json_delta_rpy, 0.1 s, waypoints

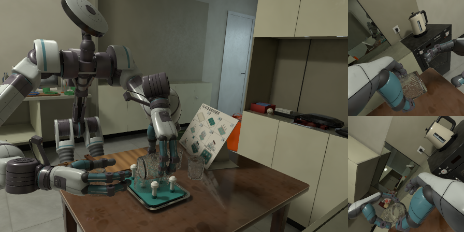R 873 -105 242, -1 100 -1, 100 1 0, 92, tips 21 1 153, 34 114 155, 9 114 155. L 875 28 241, -2 -6 -100, -100 4 2, 70, tips 22 -12 153, 33 -101 155, 9 -103 155. Base. Camera 1494 -330 572, -81 53 -24, 53 85 7

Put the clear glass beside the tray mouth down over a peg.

{"right": {"position": {"x": 2.7, "y": 9.2, "z": 4.4}, "rotation": {"roll": 0.5, "pitch": 0.1, "yaw": -0.7}, "thumb": {"thumb_x": 0.0, "thumb_y": 0.1, "thumb_z": 0.0}, "index": {"index_x": 0.0, "index_y": 0.2, "index_z": 0.0}, "middle": {"middle_x": 0.0, "middle_y": 0.2, "middle_z": 0.0}}, "left": {"position": {"x": 0.5, "y": -3.9, "z": 1.8}, "rotation": {"roll": -0.2, "pitch": 0.0, "yaw": 2.5}, "grip": 0.47, "thumb": {"thumb_x": 0.0, "thumb_y": -24.0, "thumb_z": -2.0}, "index": {"index_x": -0.9, "index_y": 12.3, "index_z": -1.1}, "middle": {"middle_x": -0.9, "middle_y": 13.3, "middle_z": -2.1}}, "base": {"forward": 0.3, "left": 0.4, "turn_left": 0.0}}
